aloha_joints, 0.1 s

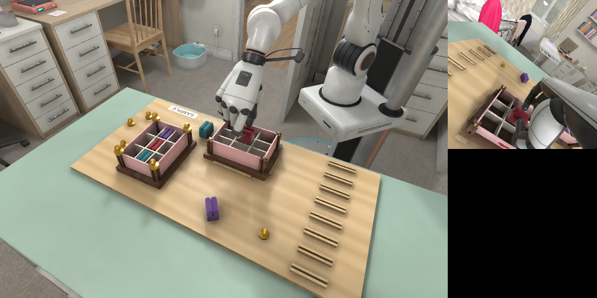R joints -11 5 114 21 40 -63, 580 186 105, -2 -3 -100, 74 67 -3, 13, tips 25 42 155, 25 89 156, 9 64 89, -15 61 80, -31 58 75. Torso joints 393. Camera 853 740 632, -25 -67 -70, -94 35 1
[-0.196, 0.083, 1.985, 0.364, 0.692, -1.095, 0.09, 0.025, 0.042, 0.155, 0.025, 0.089, 0.156, 0.009, 0.064, 0.089, -0.015, 0.061, 0.080, -0.031, 0.058, 0.075, 0.393]

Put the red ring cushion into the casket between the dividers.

[-0.195, 0.093, 1.992, 0.382, 0.675, -1.108, 0.00, 0.025, 0.050, 0.152, 0.026, 0.082, 0.154, 0.009, 0.064, 0.089, -0.015, 0.061, 0.079, -0.030, 0.058, 0.076, 0.393]
